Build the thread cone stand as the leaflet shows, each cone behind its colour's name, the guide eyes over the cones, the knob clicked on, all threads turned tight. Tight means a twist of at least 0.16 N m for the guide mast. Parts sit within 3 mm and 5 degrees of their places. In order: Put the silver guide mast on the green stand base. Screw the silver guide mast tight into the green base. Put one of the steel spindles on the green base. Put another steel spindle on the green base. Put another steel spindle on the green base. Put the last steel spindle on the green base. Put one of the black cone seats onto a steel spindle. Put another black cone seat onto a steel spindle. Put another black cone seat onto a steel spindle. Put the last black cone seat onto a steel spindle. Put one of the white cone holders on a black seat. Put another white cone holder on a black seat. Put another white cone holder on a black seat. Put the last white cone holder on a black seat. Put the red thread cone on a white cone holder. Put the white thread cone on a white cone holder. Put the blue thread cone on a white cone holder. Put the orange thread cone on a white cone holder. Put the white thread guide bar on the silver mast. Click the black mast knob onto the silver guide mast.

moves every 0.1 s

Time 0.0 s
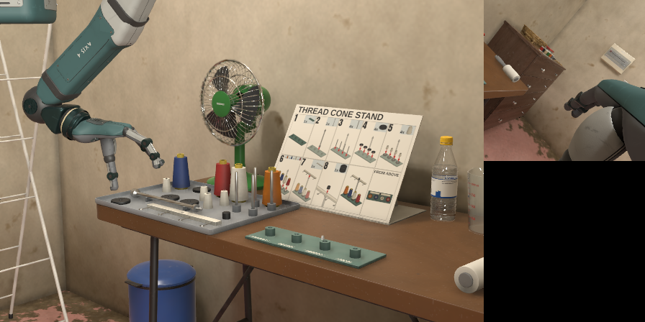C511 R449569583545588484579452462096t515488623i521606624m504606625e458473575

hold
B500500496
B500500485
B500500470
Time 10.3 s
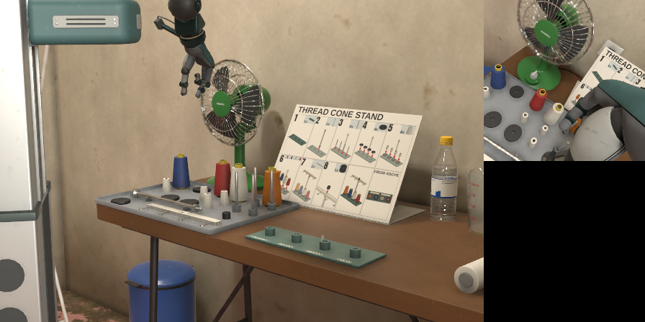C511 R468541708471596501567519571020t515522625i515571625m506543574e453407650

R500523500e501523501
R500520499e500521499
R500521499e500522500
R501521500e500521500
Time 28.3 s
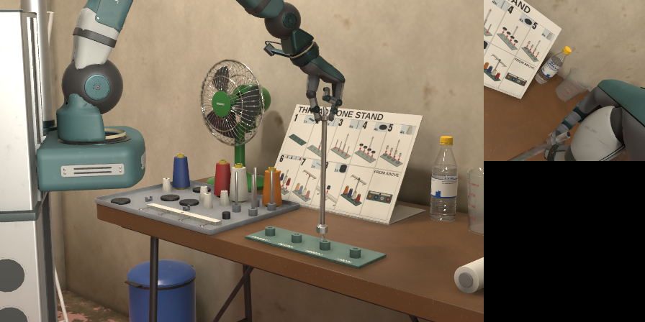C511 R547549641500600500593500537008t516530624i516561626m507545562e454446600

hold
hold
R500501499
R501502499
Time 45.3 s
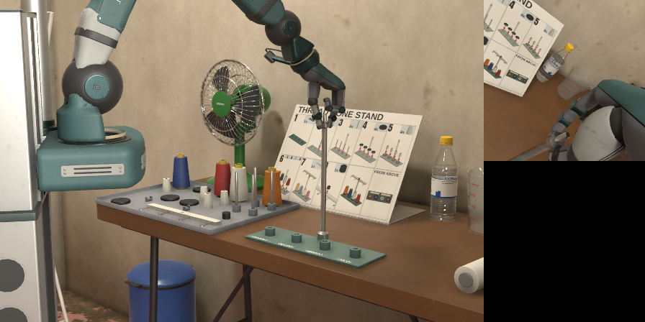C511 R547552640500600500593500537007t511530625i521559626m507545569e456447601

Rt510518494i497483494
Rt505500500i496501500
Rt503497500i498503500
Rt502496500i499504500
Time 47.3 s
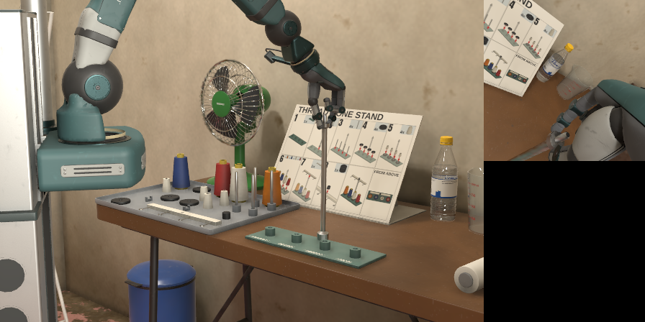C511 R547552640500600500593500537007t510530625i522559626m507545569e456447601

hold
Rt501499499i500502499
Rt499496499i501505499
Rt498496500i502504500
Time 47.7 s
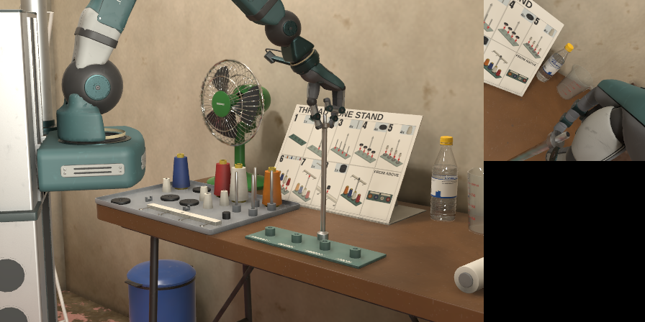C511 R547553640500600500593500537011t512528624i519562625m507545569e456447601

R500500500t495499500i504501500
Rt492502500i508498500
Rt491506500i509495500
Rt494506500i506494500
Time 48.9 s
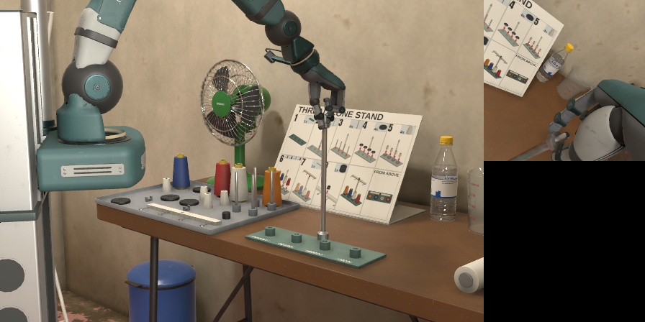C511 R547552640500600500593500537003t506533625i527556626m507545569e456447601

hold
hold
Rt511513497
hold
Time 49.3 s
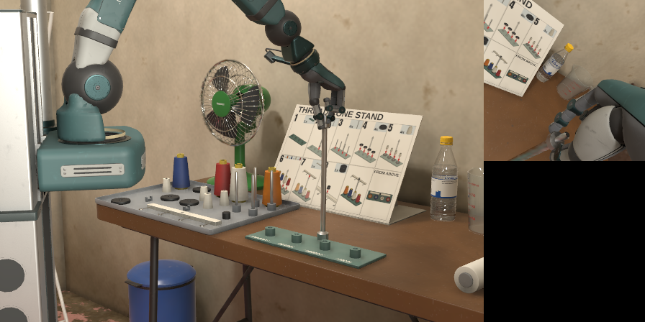C511 R547552640500600500593500537005t508532625i525557626m507545569e456447601

Rt507515496i496486494
Rt502508498i499493497
Rt496500499i503501499
Rt496497499i503503499
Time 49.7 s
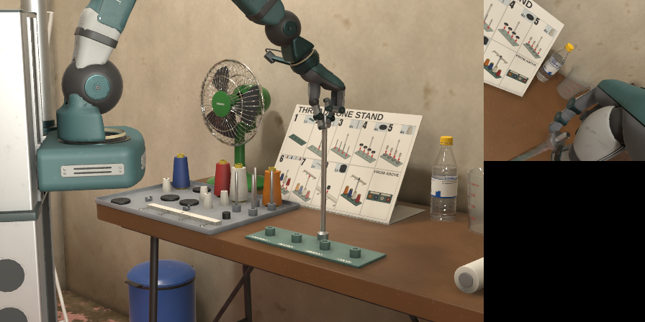C511 R547553640500600500593500537004t506532625i526558626m507545569e456447601

Rt500496500i499505500
Rt506494500i494506500
Rt510495500i490505500
Rt510497500i490503500
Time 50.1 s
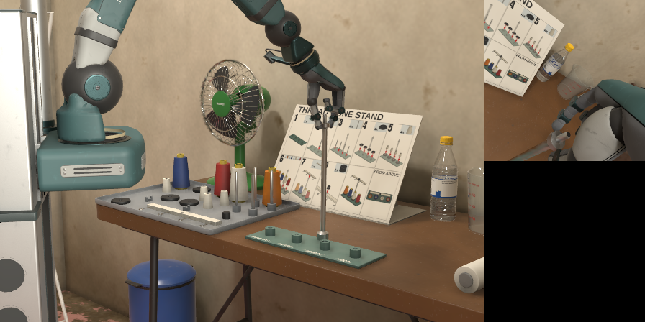C511 R547553640500600500593500537012t508527625i524564625m507545569e456447601

Rt499501500i500501500m500500501
Rt501501500i497502500m499499504
Rt501501500
Rt503500500i497501500m500499503
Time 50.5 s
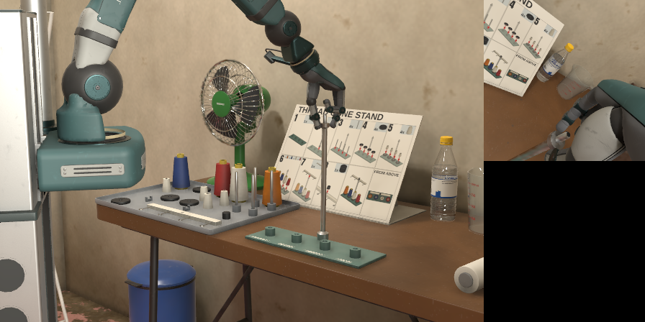C511 R547553640500600500593500537014t514527625i516567625m506544573e456447601

R499500500i499500500
R498500500
hold
hold
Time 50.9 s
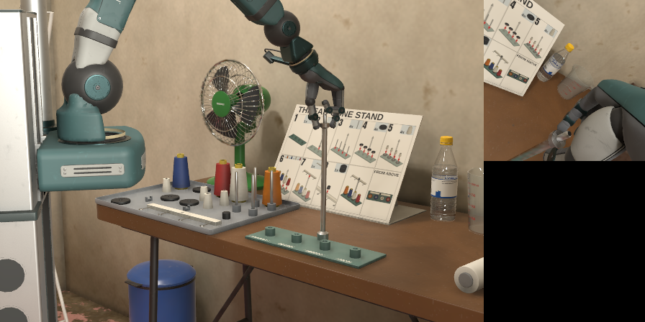C511 R547553640500600500593500537014t515526625i516567625m506543574e456447600

hold
Rt500506500i499495500
hold
Rt500506500i500495500
Rt501503499i501497499
Rt501509497i502491497m500500498
Rt501514495i502486495m500500497
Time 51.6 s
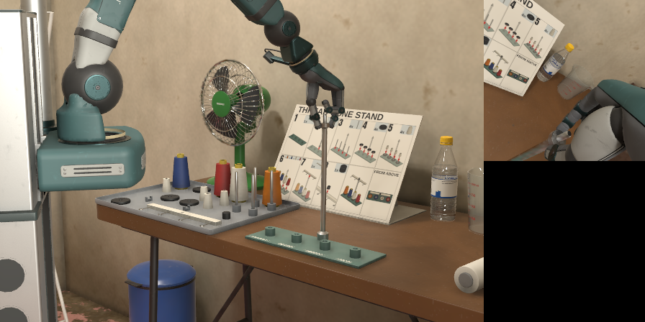C511 R547553640500600500593500537007t515531624i516563625m507544572e456447600

Rt501516495i502485495m500500497
Rm500500497
Rm500500497
Rt502515495m500500497
Rm500500497
hold
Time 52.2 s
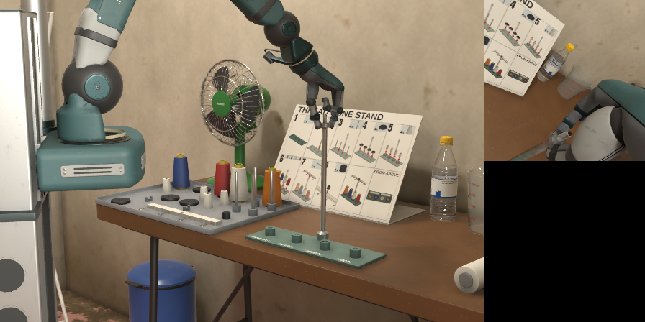C511 R547553640500600500593500537007t515531624i515563625m507544567e456447600

Rm500500497
hold
Rm500500497
hold
hold
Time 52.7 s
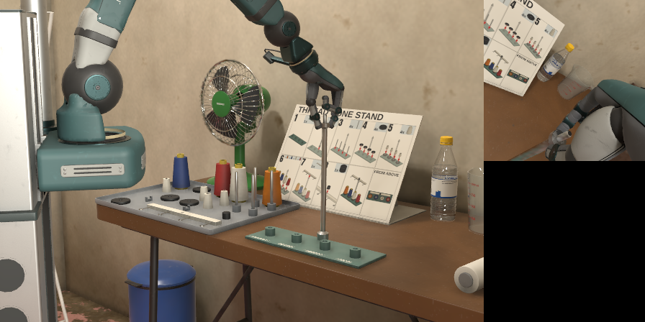C511 R547553640500600500593500537007t515531624i515563625m507544563e456447600

Rm500501499
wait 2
Rt501508498i501492498m500499502
Rt500496500i500504500m500499503
Rt498495500i501505500
Rt493498500i506503500m500500503
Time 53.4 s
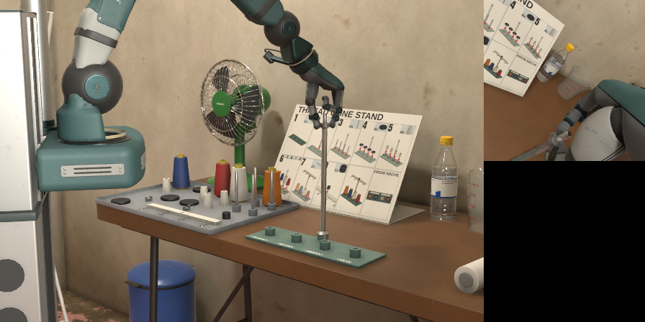C511 R547553641500600500593500537013t514528624i516566625m507544565e456447600

Rt489502500i511498500
Rt487506500i512494500m500500502
Rt492507500i508493500
Rt500510500i501491499m500500501
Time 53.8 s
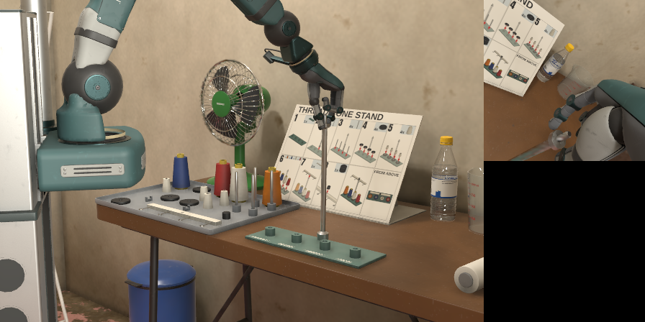C511 R547553641500600500593500537004t500533624i529560625m507544568e456447600

Rt509514498i495487496m500500501
Rt513515497i493485495m500500501
Rt514509498i494489496m500500501
hold
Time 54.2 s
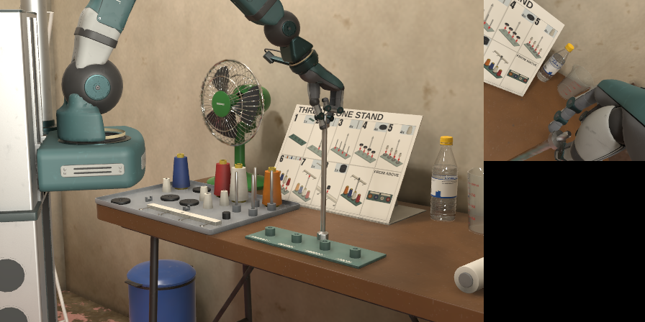C511 R547553641500600500593500537000t504536624i526558625m507544569e456447600

Rt513510497i494488495m500500501
Rt513512496
Rt513514495i494487494
Rt513515495
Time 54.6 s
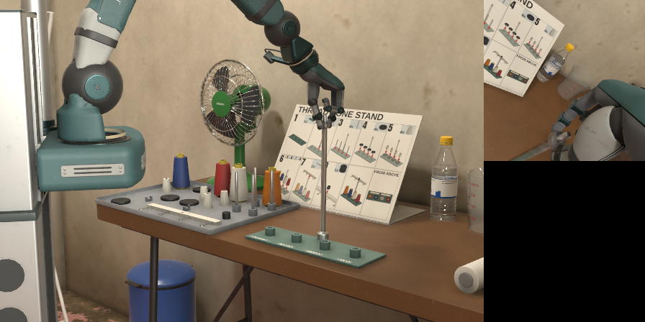C511 R547553641500600500593500537005t509532624i521560625m507544570e456447600

Rt512517494i496486494
Rt511518494
hold
Rt503499500i499501500
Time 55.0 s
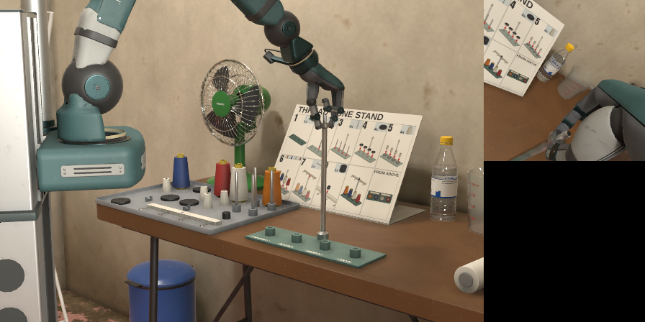C511 R547553640500600500593500537007t514531625i516562625m507544570e456447600

Rt502496499i499504500
Rt501496499i499505499
Rt497498499i503503499
Rt490501500i509500500
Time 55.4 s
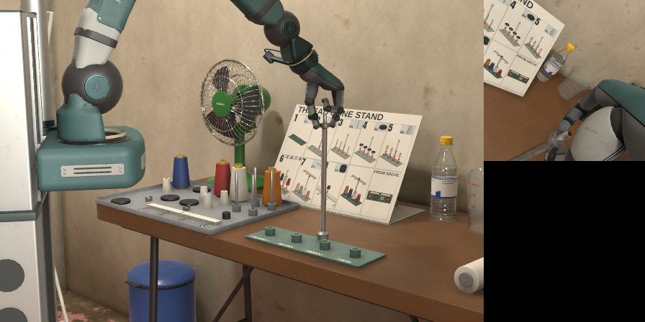C511 R547553641500600500593500537013t515527624i516567625m507544570e456447600

R500500500t486505500i513495500
Rt487507500i511493500
Rt495508500i504492500
Rt505512499i496488498
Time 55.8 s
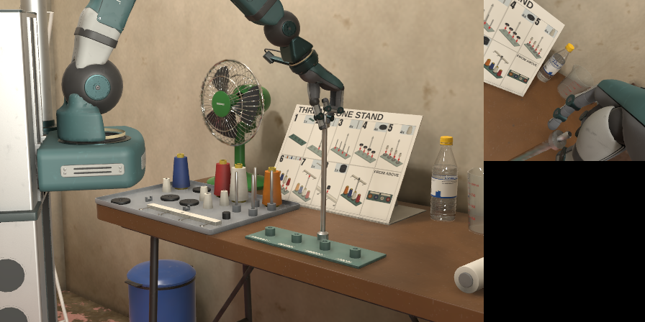C511 R547553641500600500593500537001t501535624i529559625m507544570e456447600

Rt512515498i493485495
Rt514510499i494489496
hold
Rt514510498
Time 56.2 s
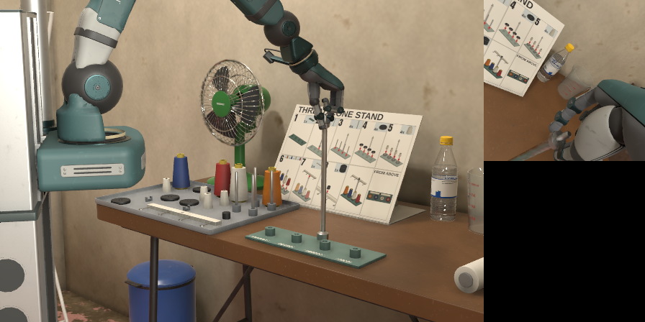C511 R547553641500600500593500537000t504536625i526558625m507544570e456447600

Rt513512497i495488495
Rt513513495i494487494
Rt513514495
Rt513515494i495486494
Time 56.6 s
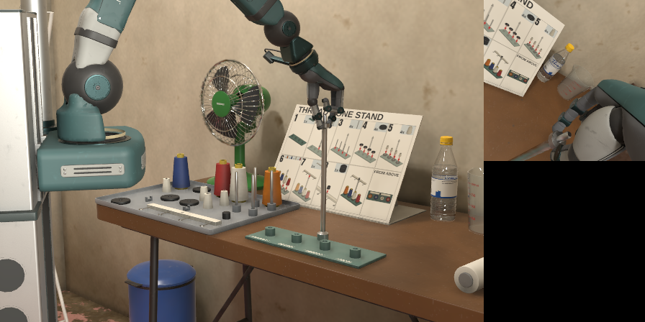C511 R547553641500600500593500537005t508533625i521560625m507544570e456447601

Rt512517494
Rt511518494
Rt505500500i498501500
Rt503498500i498503500
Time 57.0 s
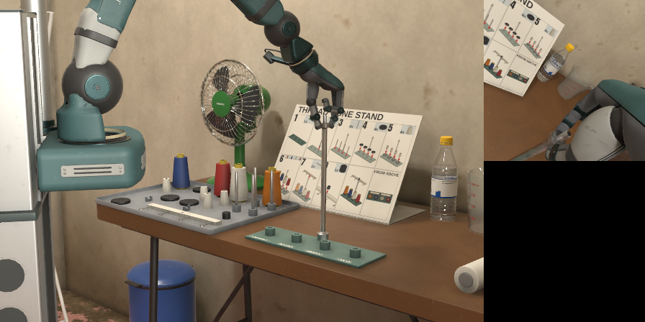C511 R547553640500600500593500537009t515530625i516563626m507544570e456447600

Rt502496499i499505499
Rt499497499i501503499
Rt493499500i507501500
Rt487503500i512497500
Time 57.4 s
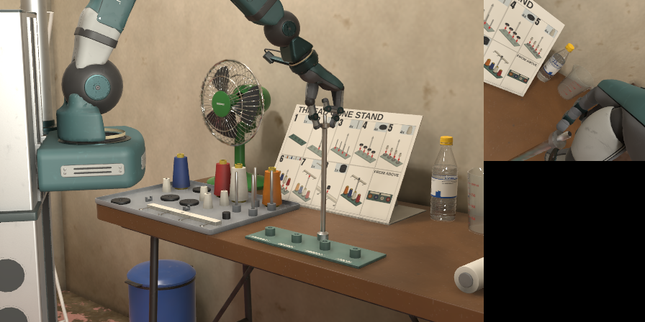C511 R547553641500600500593500537013t511527624i520567625m507544570e456447600

Rt486507500i513494500
Rt492508500i507493500
Rt501511499i499490498
Rt510514498i494486496
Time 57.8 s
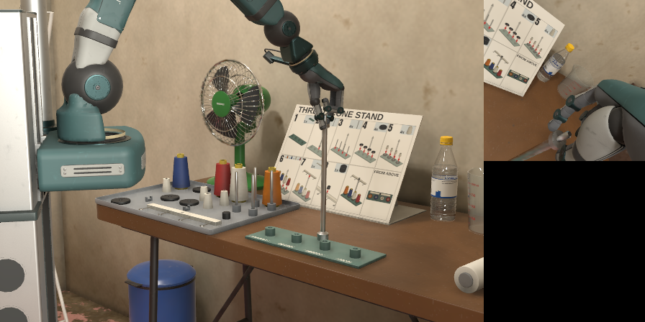C511 R547553641500600500593500537000t502536624i528558624m507544570e456447600

Rt512515497i493485495
Rt514509499i495489497
Rt514510498i495489496
Rt514510497i494488495
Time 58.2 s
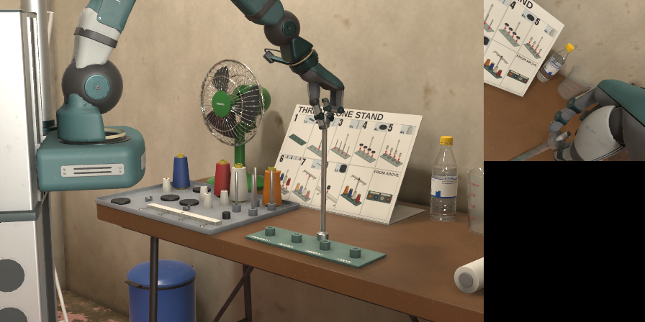C511 R547553641500600500593500537001t505535625i526558625m507544570e456447600

Rt514512496i494488494
Rt513514495i494487494
Rt513516494
Rt512517494i496485494
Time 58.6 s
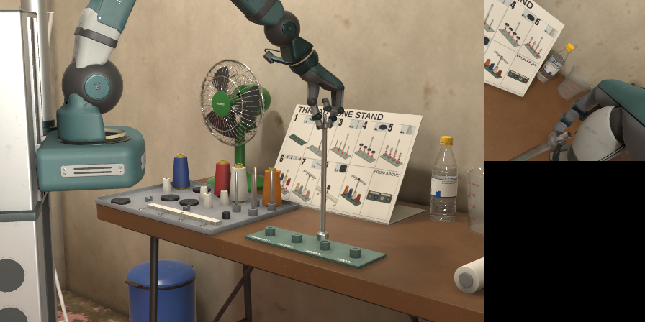C511 R547553641500600500593500537006t509532625i520561625m507544570e456447601

hold
Rt510519494
Rt503499499i499502500
Rt502496499i499505500
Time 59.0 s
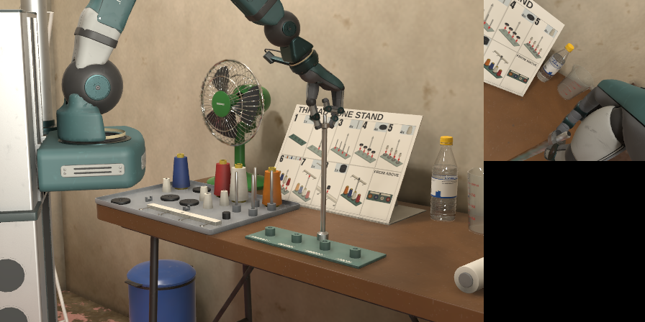C511 R547553640500600500593500537008t515530625i515563625m507544570e456447600

Rt500496499
Rt495498500i504503500
Rt488501500i510499500
Rt486506500i514495500
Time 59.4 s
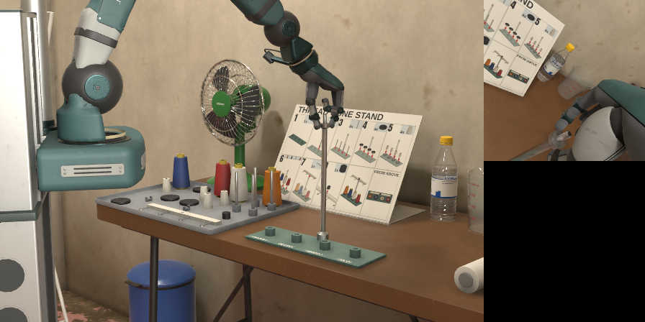C511 R547553641500600500593500537013t510527624i520567625m507544570e456447600

Rt489508500i510493500
Rt498509500i503491499
Rt507513499i496487497
Rt512515498i493485495
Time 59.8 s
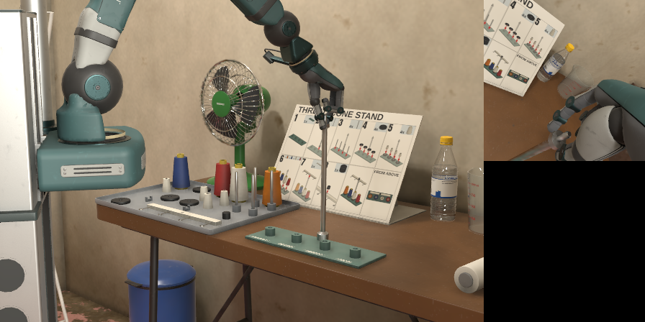C511 R547553641500600500593500537000t502536624i528557625m507544570e456447600

Rt514510499i494489496
Rt513510498
Rt513510497i494489495
R500501500t513512496
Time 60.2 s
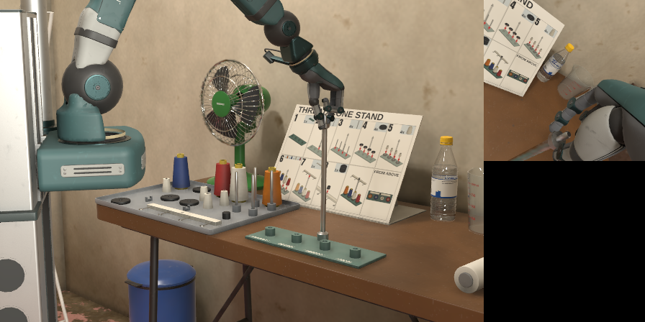C511 R547553641500600500593500537001t505535625i526558625m507544570e456447600

Rt513513495i494487494
Rt513515495i495487494
Rt513516494i496486494
Ri498485494
